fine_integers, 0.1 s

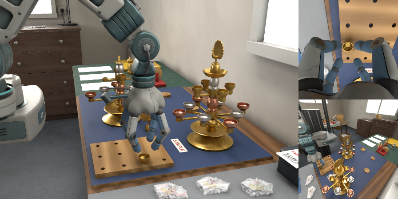R 445 -188 93, 0 0 -100, 71 70 0, 47, tips 0 -33 158, 33 0 158, 0 33 158, -33 0 158. Base. Camera 270 -872 460, 25 91 -33, 96 -27 0
44488,-18765,9278,-12079,-28975,-66,4662,0,-3301,15768,3270,0,15803,0,3262,15792,-3275,0,15812,0,0,0

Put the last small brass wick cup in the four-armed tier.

44446,-18993,8670,-12102,-28988,-8,4628,0,-3265,15764,3281,0,15798,0,3271,15787,-3286,0,15807,13,1,1
